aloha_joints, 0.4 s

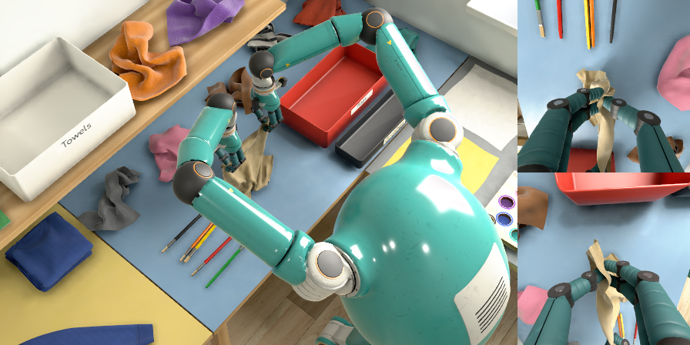R joints 132 57 -101 93 -69 76 58, 543 -125 126, -3 1 -100, -100 1 3, 0, tips 0 -5 143, 12 6 145, -12 6 145. L joints 140 45 -108 88 -63 71 65, 534 46 125, -1 1 -100, 100 3 -1, 0, tips 0 5 143, 12 -8 145, -12 -7 145. Torso joints 365. Base. Camera -264 768 1614, 39 -41 -82, -76 -65 -4
[2.435, 0.783, -1.883, 1.541, -1.092, 1.237, 1.129, 0.00, 0.000, 0.005, 0.143, 0.012, -0.008, 0.145, -0.012, -0.007, 0.145, 2.312, 1.002, -1.756, 1.615, -1.201, 1.333, 1.017, 0.00, 0.000, -0.005, 0.143, 0.012, 0.006, 0.145, -0.012, 0.006, 0.145, 0.365, 0.000, 0.000, 0.000]

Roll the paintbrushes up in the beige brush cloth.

[2.528, 0.828, -1.876, 1.619, -1.030, 1.277, 1.137, 0.00, 0.000, -0.002, 0.140, 0.012, -0.002, 0.143, -0.012, 0.000, 0.143, 2.392, 1.078, -1.727, 1.735, -1.157, 1.393, 1.080, 0.00, 0.000, 0.004, 0.138, 0.012, -0.002, 0.141, -0.012, -0.003, 0.141, 0.365, 0.000, 0.000, 0.000]
